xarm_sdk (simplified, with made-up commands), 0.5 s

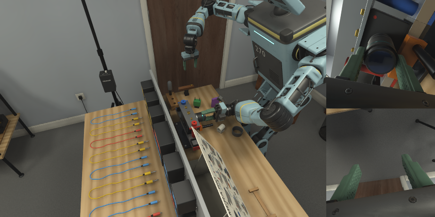R 426 -344 124, 0 0 -100, 100 7 0, 69. L 523 139 114, 100 -1 0, 0 -13 -99, 51. Base. Camera 857 885 937, -12 -73 -68, -97 24 -9
right.set_servo_cartesian([425.7, -344.3, 124.1, 179.9, -0.1, 93.8])
right.set_gripper_position(534)
left.set_servo_cartesian([522.8, 139.0, 113.7, -89.8, -7.7, -90.3])
left.set_gripper_position(396)
base.move(0.0, 0.0, 0.0)

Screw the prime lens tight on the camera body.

right.set_servo_cartesian([425.4, -344.3, 124.0, 179.9, -0.1, 93.8])
left.set_servo_cartesian([523.2, 138.5, 114.5, -89.3, -40.3, -90.6])
left.set_gripper_position(474)
